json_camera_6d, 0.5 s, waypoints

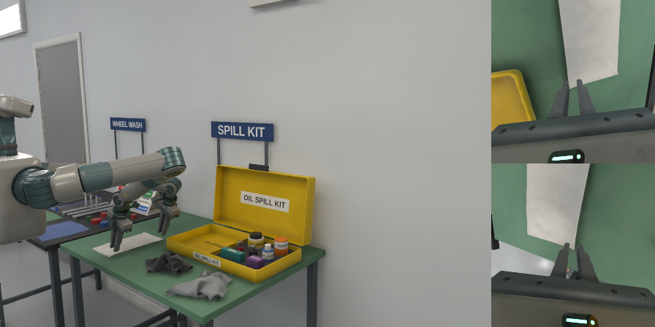R -580 370 1803, -27 88 39, 71 45 -53, 18. L -410 334 1998, -27 88 39, -71 -45 54, 18. Base. Camera 697, -1 -99 -16
{"right": {"position": [-0.580, 0.370, 1.803], "rotation": [0.649, -0.139, 0.748, 0.713, 0.454, -0.534], "gripper": 0.018}, "left": {"position": [-0.410, 0.334, 1.998], "rotation": [-0.647, 0.129, -0.751, -0.712, -0.453, 0.536], "gripper": 0.018}, "base": [0.000, 0.000, 0.000]}

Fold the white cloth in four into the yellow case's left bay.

{"right": {"position": [-0.567, 0.337, 1.805], "rotation": [0.408, -0.222, 0.885, 0.883, 0.341, -0.322], "gripper": 0.022}, "left": {"position": [-0.468, 0.299, 2.024], "rotation": [-0.403, 0.114, -0.908, -0.879, -0.325, 0.349], "gripper": 0.022}, "base": [0.000, 0.000, 0.000]}
